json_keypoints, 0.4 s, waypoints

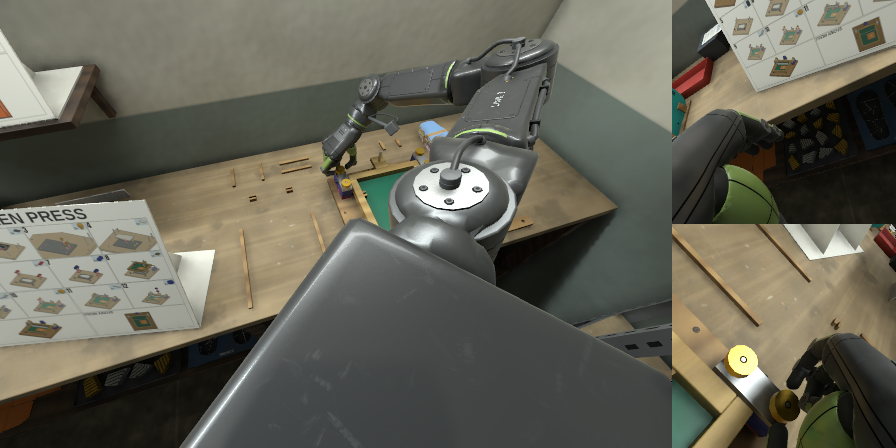R 328 -497 860, 0 0 -100, 44 90 0, 20, tips 17 22 106, 17 72 108, 7 43 74, -10 40 66, -21 39 59. L 331 356 969, -1 0 -100, -91 42 0, 96, tips 15 12 123, 21 -106 124, 4 -106 125, -13 -107 122, -28 -104 102. Base. Head -57 57. Camera 58 -60 1383, 29 -45 -84, -84 -54 0
{"right": {"points": [327.7, -497.3, 980.0, 318.7, -514.9, 859.9, 336.5, -479.0, 860.0], "thumb": [16.9, 22.5, 106.2], "index": [16.7, 71.7, 107.9], "middle": [6.7, 43.4, 73.8], "ring": [-10.0, 40.2, 66.0], "little": [-21.5, 38.8, 59.3]}, "left": {"points": [331.2, 357.1, 1089.4, 277.9, 380.8, 969.6, 383.2, 332.1, 969.3], "thumb": [15.0, 12.0, 123.1], "index": [21.1, -105.7, 124.2], "middle": [4.0, -106.2, 125.3], "ring": [-12.6, -106.9, 121.5], "little": [-28.2, -104.4, 102.2]}, "base": [0.0, 0.0, 0.000], "head": [-0.999, 1.001]}

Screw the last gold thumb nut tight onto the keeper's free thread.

{"right": {"points": [327.5, -497.6, 979.2, 321.9, -508.6, 859.2, 333.1, -485.9, 859.3], "thumb": [17.3, 28.7, 104.8], "index": [18.1, 60.9, 105.8], "middle": [6.7, 43.4, 72.8], "ring": [-10.0, 40.3, 65.0], "little": [-21.0, 39.1, 59.4]}, "left": {"points": [330.9, 357.1, 1089.4, 277.7, 380.8, 969.5, 383.0, 332.2, 969.3]}, "base": [-0.1, 0.3, 0.000], "head": [-0.999, 0.999]}
